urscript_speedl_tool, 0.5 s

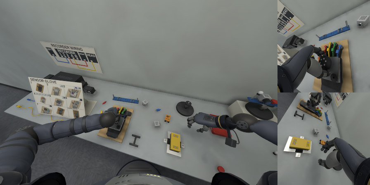R 329 545 211, 0 100 0, -77 1 64, 30, tips 15 24 125, 24 70 125, 7 70 125, -10 40 66, -21 39 60. L -157 601 301, 0 100 0, 27 0 -96, 52, tips 15 -12 124, 24 -79 126, 6 -79 126, -10 -40 66, -22 -40 59. Base. Head 0 48. Camera 689, 0 74 67, 100 0 0

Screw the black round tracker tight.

speedl(in_tool([0.000, 0.000, 0.000, 0.00, 0.00, 0.00]), a=5) # right
rq_move(174) # right
set_thumb([0.000, 0.000, 0.000]) # right
set_index([0.000, 0.000, 0.000]) # right
set_middle([0.000, 0.000, 0.000]) # right
set_ring([0.000, 0.000, 0.000]) # right
set_little([0.000, 0.000, 0.000]) # right
speedl(in_tool([0.001, 0.001, 0.000, 0.00, 0.00, 0.75]), a=5) # left
rq_move(164) # left
set_thumb([0.002, -0.041, -0.006]) # left
set_index([-0.003, 0.013, -0.002]) # left
set_middle([0.000, 0.015, -0.004]) # left
set_ring([0.000, 0.000, -0.009]) # left
set_little([0.002, 0.000, -0.006]) # left
set_base([0.000, 0.000, 0.000])
set_head([0.00, 0.00])
